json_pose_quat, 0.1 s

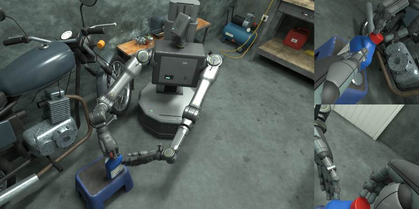R 735 -375 460, 3 1 -100, 79 62 3, 27, tips 18 33 147, 28 79 149, 7 76 147, -12 48 79, -25 47 71. L 633 -253 382, -76 -60 -25, -65 70 30, 35, tips 66 -124 88, 32 -171 115, 5 -183 121, -21 -172 116, -47 -147 101. Camera 1373 -192 1527, -71 4 -70, -3 100 9
{"right": {"position": [0.735, -0.375, 0.460], "rotation": [0.012, 0.438, 0.899, 0.009], "gripper": 0.027, "thumb": [0.018, 0.033, 0.147], "index": [0.028, 0.079, 0.149], "middle": [0.007, 0.076, 0.147], "ring": [-0.012, 0.048, 0.079], "little": [-0.025, 0.047, 0.071]}, "left": {"position": [0.633, -0.253, 0.382], "rotation": [0.601, 0.374, -0.698, 0.110], "gripper": 0.035, "thumb": [0.066, -0.124, 0.088], "index": [0.032, -0.171, 0.115], "middle": [0.005, -0.183, 0.121], "ring": [-0.021, -0.172, 0.116], "little": [-0.047, -0.147, 0.101]}}

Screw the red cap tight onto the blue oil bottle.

{"right": {"position": [0.734, -0.377, 0.445], "rotation": [0.035, 0.440, 0.897, -0.017], "gripper": 0.038, "index": [0.029, 0.080, 0.149], "middle": [0.008, 0.095, 0.155], "little": [-0.025, 0.047, 0.070]}, "left": {"position": [0.633, -0.253, 0.381], "rotation": [0.601, 0.374, -0.698, 0.109], "middle": [0.006, -0.183, 0.121], "little": [-0.047, -0.148, 0.101]}}
